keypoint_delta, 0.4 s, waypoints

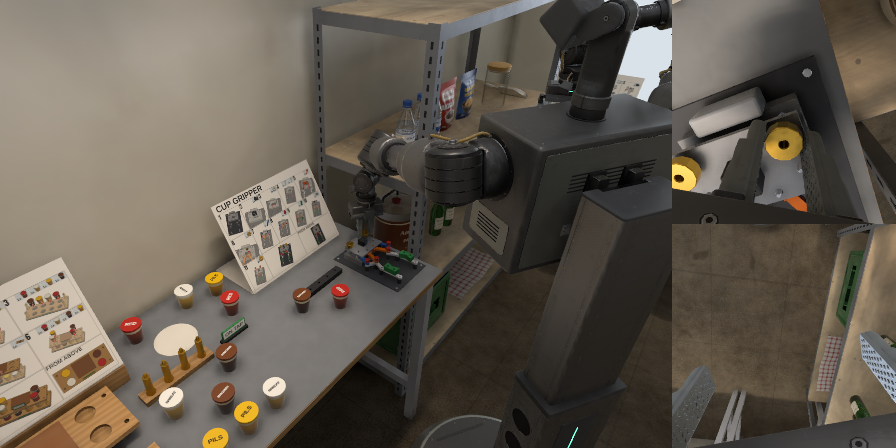R 637 506 1263, 0 100 0, -94 0 34, 110. L 91 918 1330, 0 100 -1, 96 0 27, 28. Base. Camera 983, -1 55 83, 100 1 0

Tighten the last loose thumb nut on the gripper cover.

R501501501499500501498500498 L499500502512500504486499497 B500500500
